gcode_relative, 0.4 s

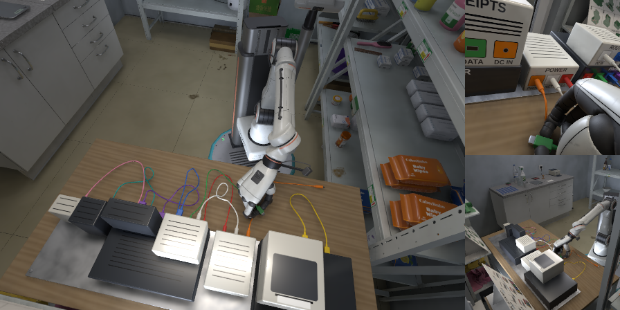R 590 -222 6, 24 11 -96, 40 -92 0, 3, tips 23 49 154, 25 83 157, 9 64 88, -14 61 79, -32 59 72. Base. Camera 854 -434 810, -54 18 -82, 24 97 5

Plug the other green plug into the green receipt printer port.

G91 G1 X0.0 Y-0.3 Z-4.9 A0.0 B0.0 C0.0 S0.0
